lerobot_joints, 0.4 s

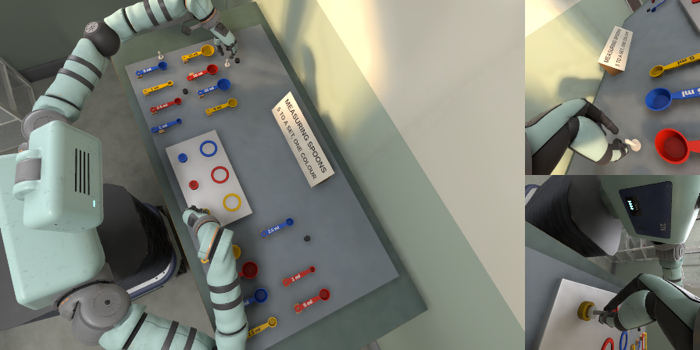R joints 76 67 -27 131 -94 87 86, 440 -93 72, 39 32 -86, -72 69 -8, 0, tips 13 32 105, 13 46 106, 5 38 54. L joints 92 74 -49 60 -98 87 115, 710 375 67, 0 0 -100, -70 71 0, 9, tips 12 -24 104, 13 -54 105, 5 -37 63. Torso joints 52. Base. Camera 477 -267 898, 19 24 -95, 90 -42 8
{"right_j1.pos": 75.7, "right_j2.pos": 67.4, "right_j3.pos": -27.1, "right_j4.pos": 131.3, "right_j5.pos": -94.4, "right_j6.pos": 87.3, "right_j7.pos": 85.6, "right_grip.pos": 0, "right_thumb_x.pos": 13.3, "right_thumb_y.pos": 32.2, "right_thumb_z.pos": 105.0, "right_index_x.pos": 13.5, "right_index_y.pos": 46.0, "right_index_z.pos": 106.1, "right_middle_x.pos": 5.3, "right_middle_y.pos": 37.8, "right_middle_z.pos": 53.9, "left_j1.pos": 92.5, "left_j2.pos": 74.4, "left_j3.pos": -48.6, "left_j4.pos": 60.1, "left_j5.pos": -98.1, "left_j6.pos": 86.7, "left_j7.pos": 115.2, "left_grip.pos": 11, "left_thumb_x.pos": 12.4, "left_thumb_y.pos": -23.8, "left_thumb_z.pos": 104.2, "left_index_x.pos": 13.1, "left_index_y.pos": -54.4, "left_index_z.pos": 105.2, "left_middle_x.pos": 5.4, "left_middle_y.pos": -36.5, "left_middle_z.pos": 62.8, "t1.pos": 51.8, "forward.pos": 0.0, "left.pos": 0.0, "turn_left.pos": 0.0}

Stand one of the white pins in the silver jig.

{"right_j1.pos": 75.6, "right_j2.pos": 67.4, "right_j3.pos": -27.1, "right_j4.pos": 131.3, "right_j5.pos": -94.4, "right_j6.pos": 87.3, "right_j7.pos": 85.6, "right_grip.pos": 0, "right_thumb_x.pos": 13.9, "right_thumb_y.pos": 40.9, "right_thumb_z.pos": 102.5, "right_index_x.pos": 15.1, "right_index_y.pos": 37.4, "right_index_z.pos": 102.9, "right_middle_x.pos": 5.4, "right_middle_y.pos": 37.8, "right_middle_z.pos": 53.7, "left_j1.pos": 92.0, "left_j2.pos": 74.6, "left_j3.pos": -48.4, "left_j4.pos": 60.8, "left_j5.pos": -98.1, "left_j6.pos": 86.1, "left_j7.pos": 116.2, "left_grip.pos": 12, "left_thumb_x.pos": 12.1, "left_thumb_y.pos": -23.5, "left_thumb_z.pos": 104.3, "left_index_x.pos": 13.0, "left_index_y.pos": -54.6, "left_index_z.pos": 105.3, "left_middle_x.pos": 5.3, "left_middle_y.pos": -35.8, "left_middle_z.pos": 62.3, "t1.pos": 51.9, "forward.pos": -0.2, "left.pos": 0.0, "turn_left.pos": 0.0}
